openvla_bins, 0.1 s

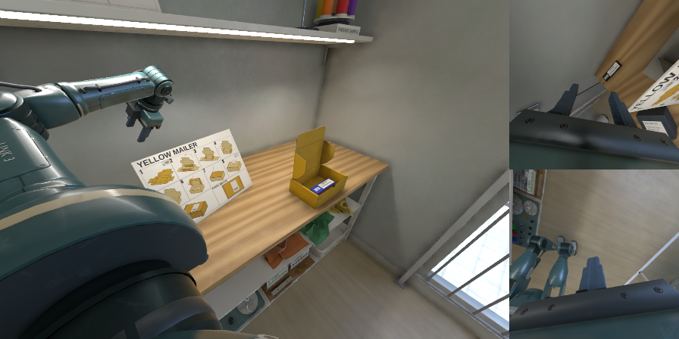R 432 333 169, -1 84 54, 95 18 -27, 0. L -404 -131 579, -66 54 52, 61 79 -6, 57. Base. Head 44 33. Camera 1330, 0 -83 -55

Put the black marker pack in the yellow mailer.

128 128 128 128 128 128 0 128 128 128 128 128 128 131 122 139 138 128 128
